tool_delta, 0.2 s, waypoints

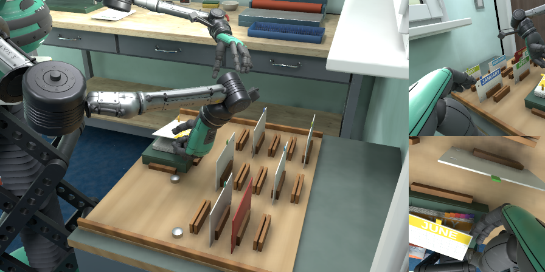R -65 487 801, -74 31 60, 12 94 -33, 14, tips 15 32 124, 23 61 125, 7 61 125, -10 41 66, -21 39 59. L 65 443 1108, -11 78 -62, -59 45 67, 96, tips 15 12 123, 21 -106 124, 4 -106 125, -13 -107 122, -28 -104 102. Base. Camera 580, 0 52 86, 100 0 0

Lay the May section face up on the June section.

R483499492492501496501t500501500i500500500m500500500r500500500l500500500 L500500500500500500500
